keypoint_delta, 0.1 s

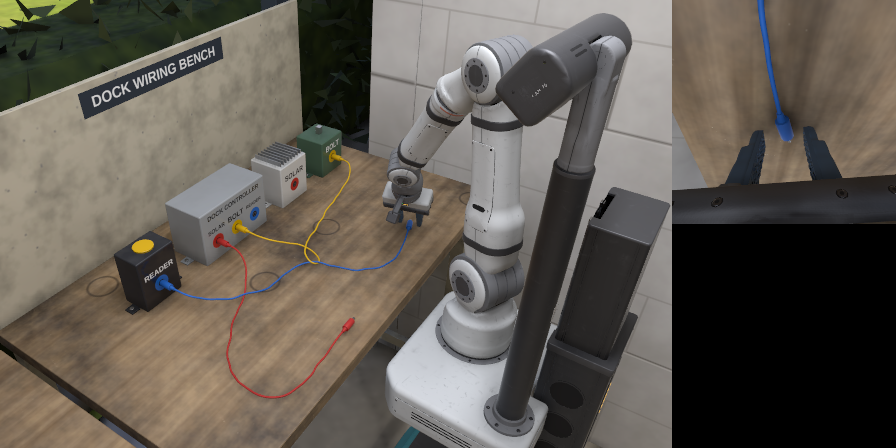R 179 852 1201, 15 91 39, -93 0 36, 38. Camera 1761, 0 58 81, 100 1 0

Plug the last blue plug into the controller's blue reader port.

R500513501500500501499500501
